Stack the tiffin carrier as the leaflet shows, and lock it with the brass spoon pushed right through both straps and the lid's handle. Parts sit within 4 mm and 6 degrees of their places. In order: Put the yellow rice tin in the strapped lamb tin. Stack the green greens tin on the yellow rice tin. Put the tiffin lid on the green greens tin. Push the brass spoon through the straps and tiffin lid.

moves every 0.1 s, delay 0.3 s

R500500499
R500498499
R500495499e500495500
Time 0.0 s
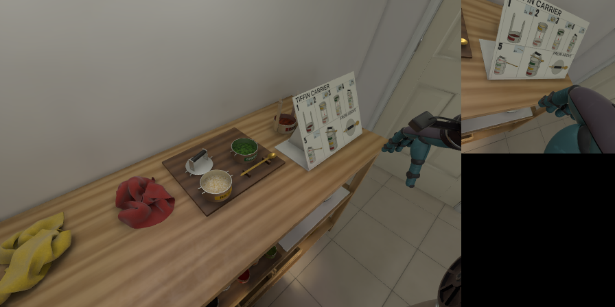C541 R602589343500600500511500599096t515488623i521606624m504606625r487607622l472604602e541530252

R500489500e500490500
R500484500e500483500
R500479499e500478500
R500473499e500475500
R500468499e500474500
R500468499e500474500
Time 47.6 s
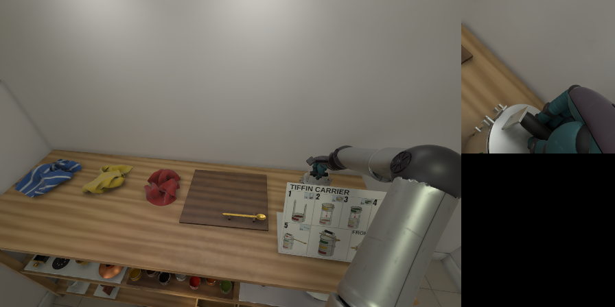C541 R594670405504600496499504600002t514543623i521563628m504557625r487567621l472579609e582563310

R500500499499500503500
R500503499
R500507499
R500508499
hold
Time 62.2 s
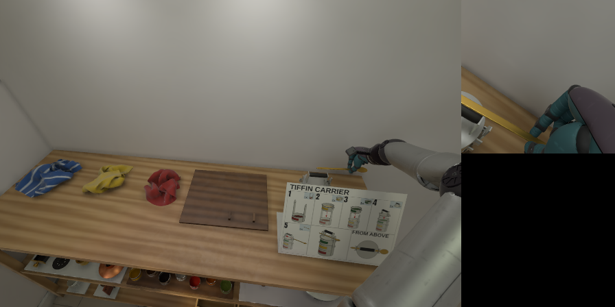C541 R623652399501600506513494599000t515536625i516556626m506544569r490541561l480539555e592560296

R536540501
R522539501
R512535501500501499500
R504525501
R499517500
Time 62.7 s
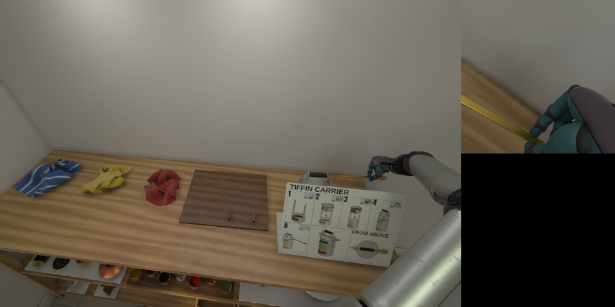C541 R647664399500600506513494599000t515536625i516556626m506544569r490541561l480539555e606578298

R498508500
hold
hold
hold
hold
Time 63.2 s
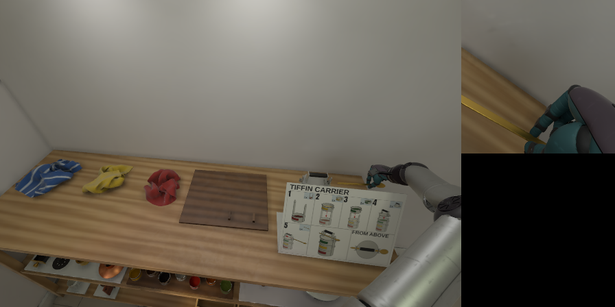C541 R650676399501600506514494599000t515536625i516556626m506544569r490541561l480539555e609586300

R498499499
R497499499
hold
hold
R498498499
hold
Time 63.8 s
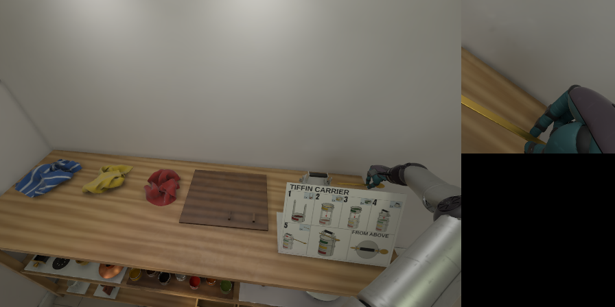C541 R649676400501600506514494599000t515536625i516556626m506544569r490541561l480539555e609586300

hold
R497499500500500501500
R496499500500501501500
R494500501500501502500
R492500500500501503500
R491499500501501503500
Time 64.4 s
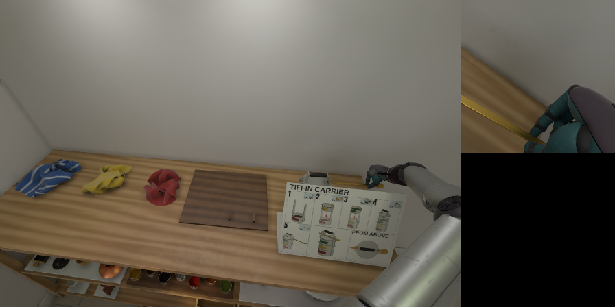C541 R649676400501600506514494599000t515536625i516556626m506544569r490541561l480539555e608586300

R491499500
R491499500501501501500
R492499501
R492499501
R493499500
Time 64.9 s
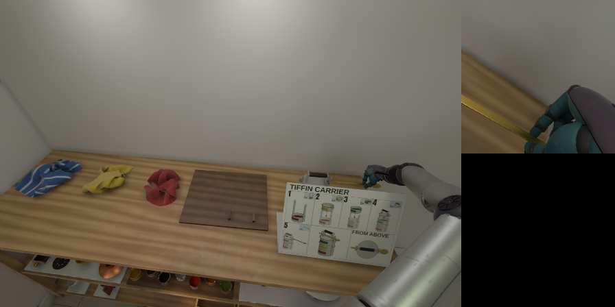C541 R646676400497600507516494599000t515536625i516556626m506544569r490541561l480539555e608585300

hold
hold
hold
hold
R498499499
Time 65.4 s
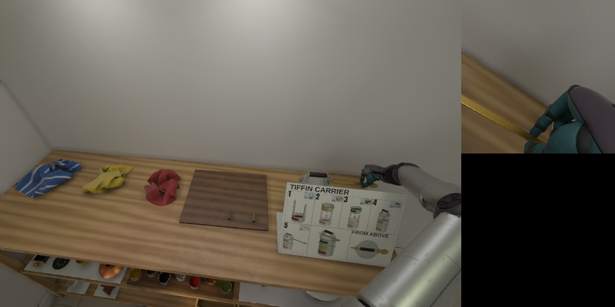C541 R643676401497600507516494599000t515536625i516556626m506544569r490541561l480539555e607584301

R497499499
R495499499
R494499499
R494498499
R495498500
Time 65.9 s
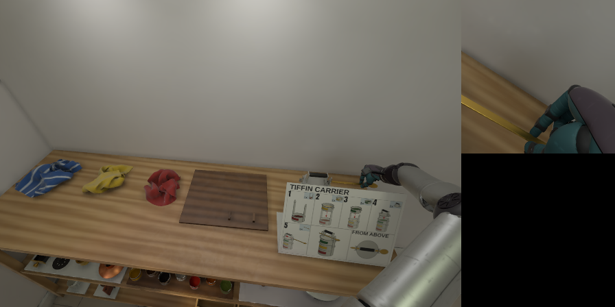C541 R643676401497600507516494598000t515536625i516556626m506544569r490541561l480539555e607584301

R496498500
hold
hold
hold
R495499499
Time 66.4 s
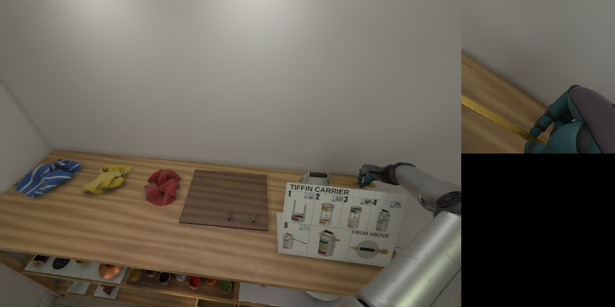C541 R641676401497600507516494598000t515536625i516556626m506544569r490541561l480539555e607583301

R489500500
R481499501
R474499502
R467499503
R463499504
R461499504
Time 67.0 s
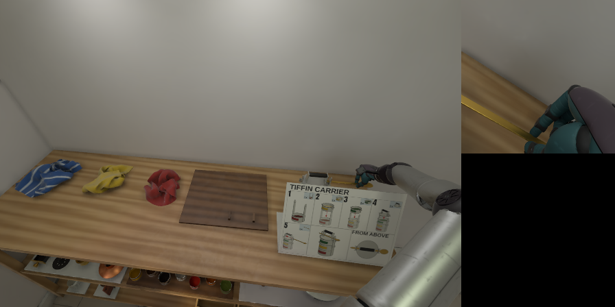C541 R636676401497600507516494598000t515536625i516556626m506544569r490541561l480539555e605580301

R462498504
R467499503
R472499502
R480499501
R486498501
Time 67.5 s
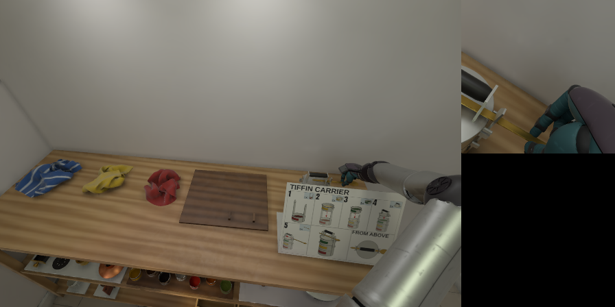C541 R622676403497600507516493598000t515536625i516556626m506544569r490541561l480539555e600575304

R493499500
hold
hold
R499499499
hold
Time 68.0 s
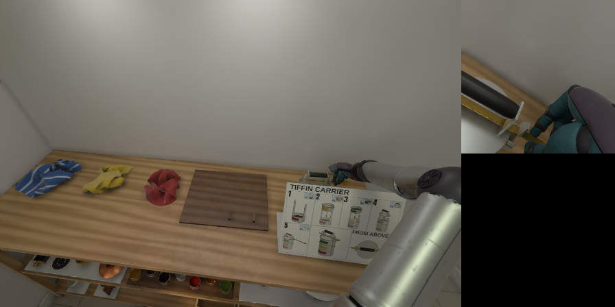C541 R615676404497600507516494598000t515536625i516556626m506544569r490541561l480539555e596572306

hold
R498499499
R497499499
R495499499
R494499500
R494499500
R495499499
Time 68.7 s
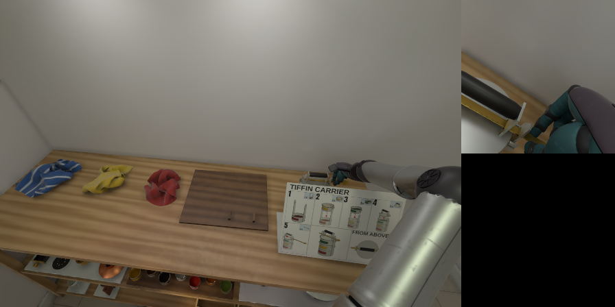C541 R615676404497600507516494598000t515536625i516556626m506544569r490541561l480539555e595572306

R497499499
R498499499
hold
hold
Rt500502499i500498499
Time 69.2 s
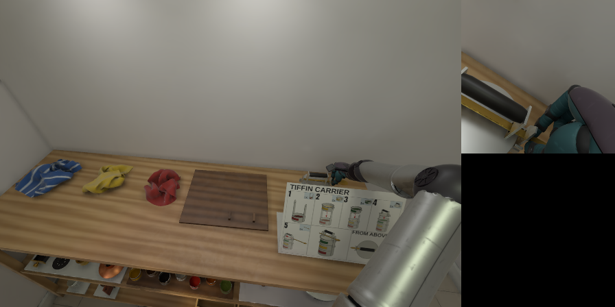C541 R613676404497600507516494598000t515536625i516556626m506544569r490541561l480539555e594571306

Rt500501500i500499500
Rt500498500i500502500
Rt500496500i500504500
Rt500493500i499508500m500500501r500500501l500500501
Rt500495500i499506500m500500502r500500502l499500503
Rt500498500
Rm500500502r500500502l500500503
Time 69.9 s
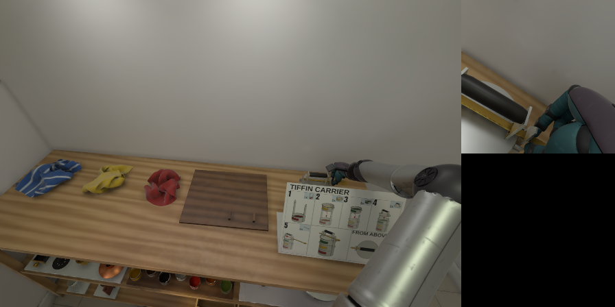C541 R613676404497600507516494598002t515534625i516558626m506544569r490541561l480539555e594571306

Rm500500502r499500502
Rm500500502
R501495499499500500500m500500502r500500502
R503488498498499500500
R513483497498498499500m500500502r500499501
R527484496497498498500
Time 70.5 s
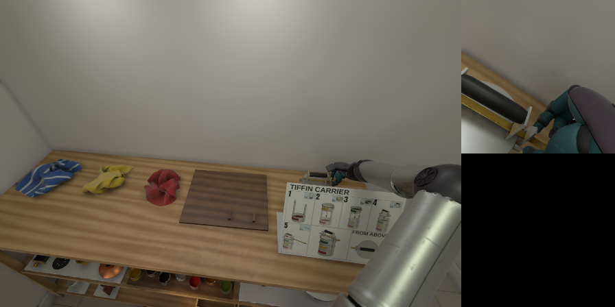C541 R613676404497600507516494598009t515530625i515564626m507544572r490541564l479539559e594571306

R539490494496498498500
R544495494496498498500
R536497494497498499500
R522498496498499499500
hold
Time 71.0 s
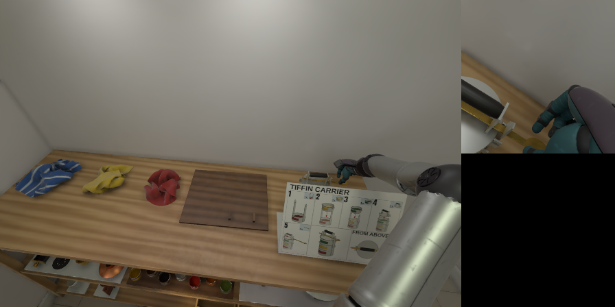C541 R620671403499600503514497599009t515530625i515564626m507544574r490540566l479539559e595571305

hold
hold
hold
R505503499t500506500i501493500
R509507498
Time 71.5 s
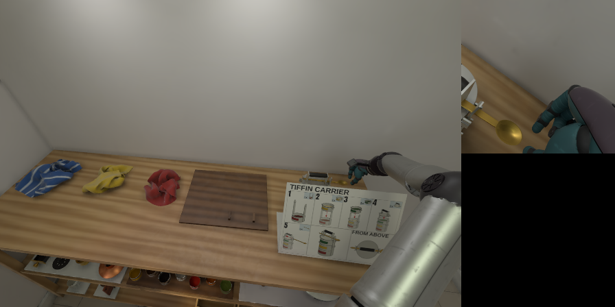C541 R630671402500600500512500599009t515530625i515564626m507544575r490540566l479539559e598574305

R509513498t500506500i501493500
R503514499t500504499i500496499m500500499
R495512500t500506498i500494498m500500497r500500498l500501498
R489507501t500502500i500499500m499500500r500500501l500501500
R485503501i500501500m500500501r500500501l500500501
